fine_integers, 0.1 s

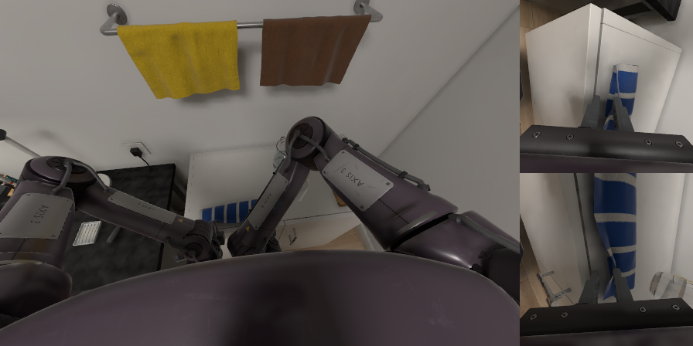R 333 -30 379, 66 0 -75, 75 2 66, 21. L 324 143 378, 66 5 -75, 75 5 66, 20. Base. Camera 124 -6 1040, 54 -6 -84, -11 -99 0
33349,-3042,37875,17888,18182,6717,2125,32368,14253,37840,17435,18755,7063,1993,0,0,0

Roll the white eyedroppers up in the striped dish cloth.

32381,-3042,38132,18076,18359,6527,2425,31571,14246,38184,17627,18932,6882,3092,-13,-4,3
